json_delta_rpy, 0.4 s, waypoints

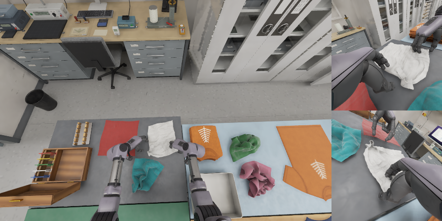R 342 -77 816, -10 9 -99, 62 79 1, 45, tips 15 17 124, 23 76 125, 5 80 125, -11 40 66, -27 38 60. L 370 143 856, -13 -40 -90, -89 45 -7, 48, tips 15 -15 124, 23 -78 125, 5 -78 125, -11 -40 66, -27 -38 59. Base. Camera 220 -2 1777, 41 -1 -91, -3 -100 0

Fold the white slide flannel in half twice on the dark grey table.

{"right": {"position": {"x": 0.0, "y": 0.0, "z": 15.0}, "rotation": {"roll": 1.7, "pitch": -1.5, "yaw": 2.3}, "grip": 0.46, "thumb": {"thumb_x": 0.0, "thumb_y": -0.8, "thumb_z": 0.2}, "index": {"index_x": -0.1, "index_y": 0.2, "index_z": -0.2}, "middle": {"middle_x": 0.0, "middle_y": -2.7, "middle_z": 0.2}, "ring": {"ring_x": -0.2, "ring_y": -0.3, "ring_z": 0.1}, "little": {"little_x": -0.3, "little_y": -0.1, "little_z": 0.1}}, "left": {"position": {"x": 25.2, "y": 4.2, "z": 5.0}, "rotation": {"roll": 4.1, "pitch": -3.0, "yaw": -11.8}, "thumb": {"thumb_x": 0.1, "thumb_y": -0.1, "thumb_z": 0.0}, "index": {"index_x": -0.1, "index_y": -0.3, "index_z": -0.2}, "middle": {"middle_x": 0.0, "middle_y": -0.4, "middle_z": -0.1}, "ring": {"ring_x": -0.3, "ring_y": 0.0, "ring_z": 0.1}, "little": {"little_x": -0.3, "little_y": -0.1, "little_z": -0.2}}, "base": {"forward": -0.1, "left": 0.1, "turn_left": 0.0}}
